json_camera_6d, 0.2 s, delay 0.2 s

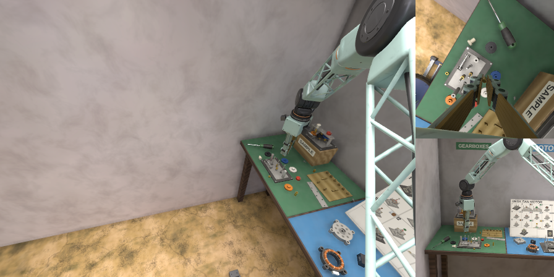R 458 74 958, 1 76 65, 78 -41 47, 10. Camera 1598, 0 -77 -63
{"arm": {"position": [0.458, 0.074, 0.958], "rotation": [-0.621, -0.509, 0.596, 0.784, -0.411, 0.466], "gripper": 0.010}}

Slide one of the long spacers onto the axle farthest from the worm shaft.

{"arm": {"position": [0.434, 0.095, 0.886], "rotation": [-0.624, -0.496, 0.604, 0.781, -0.395, 0.483], "gripper": 0.000}}
